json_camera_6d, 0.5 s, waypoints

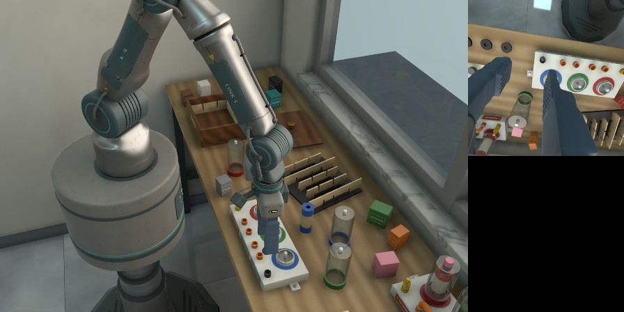R 73 177 1087, 1 79 62, -15 -61 78, 50. Base. Camera 1000, -1 -79 -62
{"arm": {"position": [0.073, 0.177, 1.087], "rotation": [-0.988, 0.101, -0.117, -0.154, -0.608, 0.778], "gripper": 0.050}, "base": [0.000, 0.000, 0.000]}

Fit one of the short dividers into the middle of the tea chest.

{"arm": {"position": [0.161, 0.067, 1.225], "rotation": [-0.945, 0.210, -0.251, -0.327, -0.580, 0.746], "gripper": 0.012}, "base": [0.000, 0.000, 0.000]}
